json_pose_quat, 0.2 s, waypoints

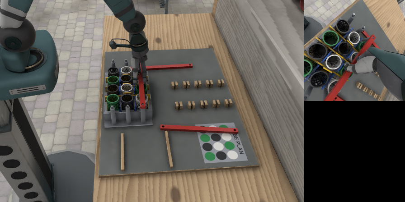R 450 -79 124, -1 -60 -80, 28 76 -58, 0, tips 40 48 118, 21 42 64, 5 49 120. Base. Camera 262 -868 843, 20 67 -71, 96 -26 2
{"arm": {"position": [0.450, -0.079, 0.124], "rotation": [0.041, 0.138, 0.938, -0.314], "gripper": 0.000, "thumb": [0.040, 0.048, 0.118], "index": [0.021, 0.042, 0.064], "middle": [0.005, 0.049, 0.120]}, "base": [0.000, 0.000, 0.000]}

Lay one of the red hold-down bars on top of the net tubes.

{"arm": {"position": [0.449, -0.079, 0.124], "rotation": [0.041, 0.137, 0.938, -0.315], "thumb": [0.043, 0.049, 0.117], "index": [0.021, 0.041, 0.064], "middle": [0.005, 0.050, 0.120]}}
